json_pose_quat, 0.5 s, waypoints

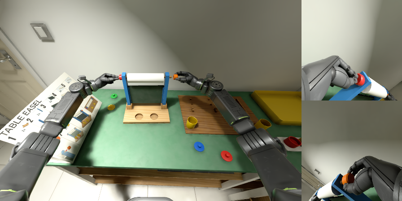R 679 -146 270, -1 100 1, 100 1 -1, 23, tips 13 20 105, 20 55 105, 5 56 105, -8 36 47, -18 35 43. L 675 191 266, 2 -100 0, -100 -2 0, 0, tips 12 -34 104, 20 -40 105, 5 -41 105, -8 -34 51, -18 -34 46. Base. Head 0 45. Camera 136 0 627, 71 0 -71, 0 -100 0
{"right": {"position": [0.679, -0.146, 0.270], "rotation": [0.507, -0.497, -0.500, -0.496], "gripper": 0.023, "thumb": [0.013, 0.020, 0.105], "index": [0.020, 0.055, 0.105], "middle": [0.005, 0.056, 0.105], "ring": [-0.008, 0.036, 0.047], "little": [-0.018, 0.035, 0.043]}, "left": {"position": [0.675, 0.191, 0.266], "rotation": [0.495, 0.504, -0.496, 0.505], "gripper": 0.000, "thumb": [0.012, -0.034, 0.104], "index": [0.020, -0.040, 0.105], "middle": [0.005, -0.041, 0.105], "ring": [-0.008, -0.034, 0.051], "little": [-0.018, -0.034, 0.046]}, "base": [0.000, 0.000, 0.000], "head": [0.001, 0.784]}

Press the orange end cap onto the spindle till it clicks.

{"right": {"position": [0.679, -0.135, 0.269], "rotation": [0.499, -0.506, -0.508, -0.486], "gripper": 0.009, "thumb": [0.013, 0.032, 0.102], "index": [0.019, 0.049, 0.104], "middle": [0.005, 0.050, 0.103], "ring": [-0.008, 0.035, 0.048], "little": [-0.017, 0.034, 0.044]}, "left": {"position": [0.675, 0.188, 0.270], "thumb": [0.012, -0.038, 0.103], "index": [0.020, -0.040, 0.104], "middle": [0.005, -0.040, 0.104]}, "base": [0.000, 0.000, -0.001], "head": [-0.001, 0.785]}
